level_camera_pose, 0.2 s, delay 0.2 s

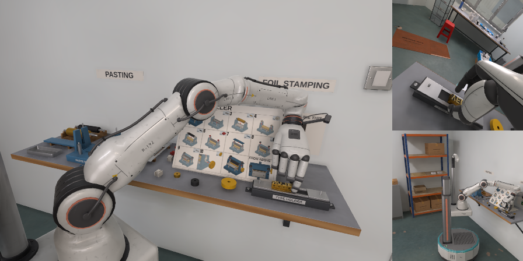R 335 390 610, 1 100 -5, -34 -5 -94, 22, tips 21 36 176, 22 97 178, 9 63 104, -14 57 93, -30 56 83. Base. Camera 452, 1 33 95, 100 -2 0
R584597403501600495466495406022t500500500i500500500m500500500r500500500l500500500 B500500500

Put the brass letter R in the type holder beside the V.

R574589407504600503474504404022t500499500i500499500m500499502l500499502
